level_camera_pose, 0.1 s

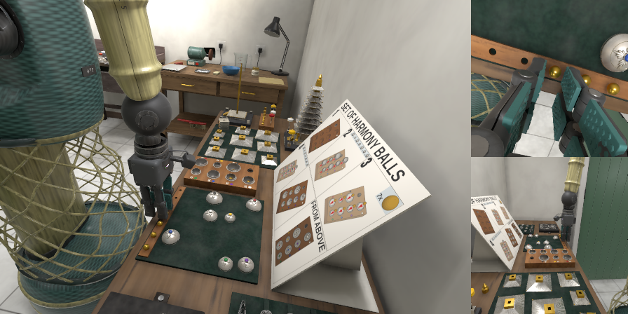R -146 394 405, 1 100 0, -15 0 -99, 20. Camera 429, 4 52 85, 100 -8 0
R464599351501600500485500401020

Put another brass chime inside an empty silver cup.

R464600351501600500485500401020
